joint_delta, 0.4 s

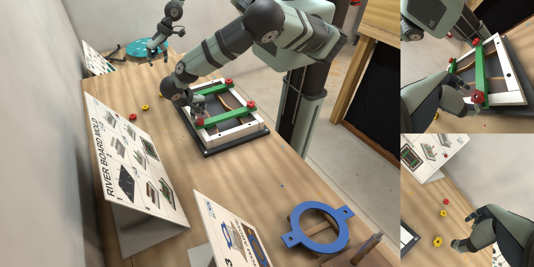R joints 141 39 45 120 52 8 -16, 507 -196 187, 1 1 -100, 100 1 1, 32, tips 13 8 104, 13 69 105, 5 37 62, -8 33 55. L joints 123 14 28 85 10 -70 -140, 456 113 108, -1 0 -100, 81 59 -1, 25, tips 13 -14 105, 12 -65 106, 5 -37 61, -9 -34 55. Torso joints 743. Base. Camera 670 763 681, -22 -69 -69, -92 37 -7

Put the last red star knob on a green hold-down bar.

R415471495365378453302494t500501500i500498500m500500501r500500501 L552569528525527506590499t500499500i500500500m500500500r500500500 B500500500
